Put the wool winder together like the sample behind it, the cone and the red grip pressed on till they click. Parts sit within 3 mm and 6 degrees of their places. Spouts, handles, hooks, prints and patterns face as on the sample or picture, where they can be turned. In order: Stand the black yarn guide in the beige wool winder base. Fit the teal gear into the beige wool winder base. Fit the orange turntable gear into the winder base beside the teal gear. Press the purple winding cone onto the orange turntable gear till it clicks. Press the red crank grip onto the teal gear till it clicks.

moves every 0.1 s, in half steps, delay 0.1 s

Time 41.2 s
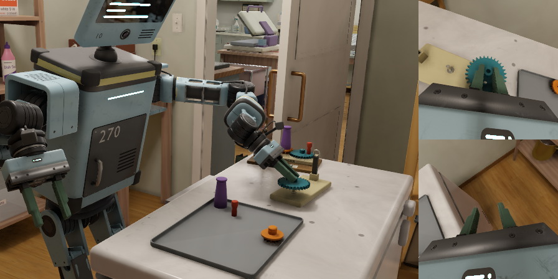C516 R431599452544576453423504436042e349603499 L572621583574559467460500408018e531578676

L510508534
L506510525
L503512512502498499500
L500514504e500500500
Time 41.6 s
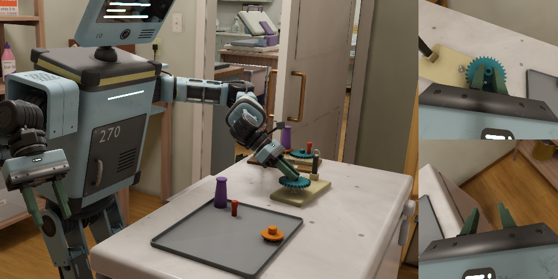C516 R431599452544576453423504436042e349603499 L573623588574559467460500408018e531579680

L500516500500500500500e501500497
L500512500
L500510500
L500506500
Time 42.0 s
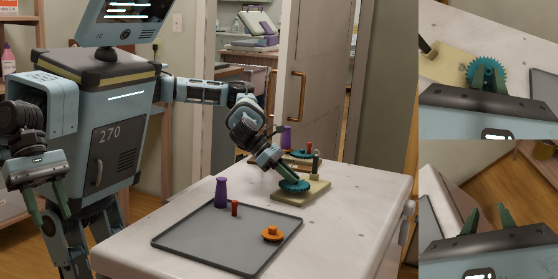C516 R431599452544576453423504436042e349603499 L573626588574559468460500408018e531579680

hold
hold
hold
L500504500
L500510500
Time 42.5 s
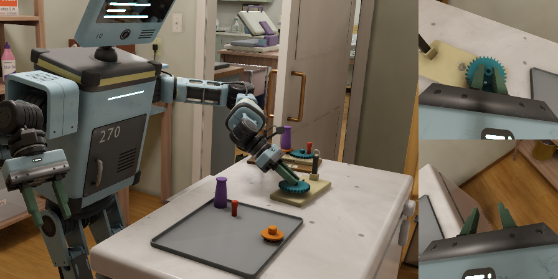C516 R431599452544576453423504436042e349603499 L573627588574559468460500408018e531580680

L500514500
L500516500
L500514500
L500510500
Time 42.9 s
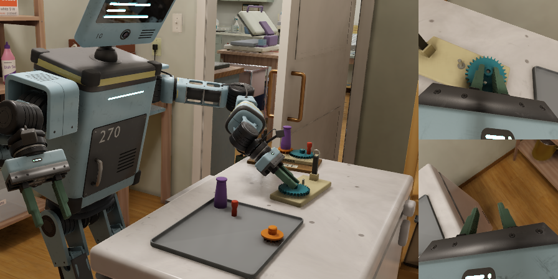C516 R431599452544576453423504436042e349603499 L573630588574559468460500408018e531581680

hold
L500502500500500500519
hold
hold
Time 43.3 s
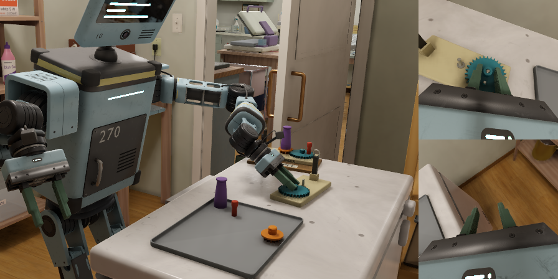C516 R431599452544576453423504436042e349603499 L573631588574559468460500408034e531582680

hold
hold
L496496500
L491488501
L483478492500506500500
